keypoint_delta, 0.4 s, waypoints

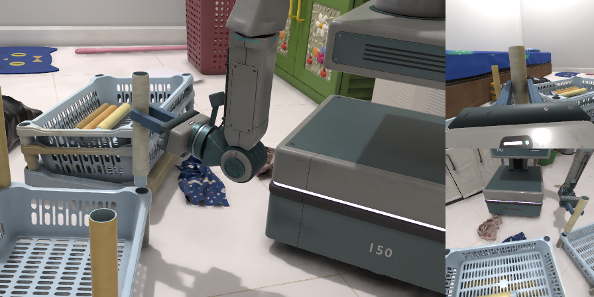R -131 364 961, -88 -18 45, 45 0 89, 31. Camera 672, 3 41 91, 100 -7 0

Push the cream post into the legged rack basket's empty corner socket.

R503512502514499528486499473
